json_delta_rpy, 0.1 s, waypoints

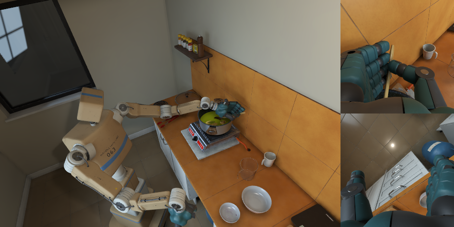R 662 -241 162, 0 0 -100, 0 100 0, 156, tips 0 -96 181, 43 93 184, 14 93 184, -14 93 184, -43 93 184. L 853 554 310, 91 13 -39, 5 -98 -20, 0, tips 0 -8 166, 43 -28 184, 14 -28 184, -14 -28 184, -43 -28 184. Camera 905 -618 1289, -37 69 -62, 92 36 -14

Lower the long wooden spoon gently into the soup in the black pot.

{"right": {"position": {"x": 0.0, "y": -0.4, "z": -0.1}, "rotation": {"roll": 0.1, "pitch": -0.1, "yaw": 0.0}}, "left": {"position": {"x": -0.3, "y": 0.5, "z": -8.5}, "rotation": {"roll": 0.3, "pitch": -0.3, "yaw": 0.1}, "thumb": {"thumb_x": 0.0, "thumb_y": -11.7, "thumb_z": -7.8}, "index": {"index_x": 0.0, "index_y": 14.0, "index_z": -4.5}, "middle": {"middle_x": 0.0, "middle_y": 14.0, "middle_z": -4.5}, "ring": {"ring_x": 0.0, "ring_y": 14.0, "ring_z": -4.5}, "little": {"little_x": 0.0, "little_y": 14.0, "little_z": -4.5}}}
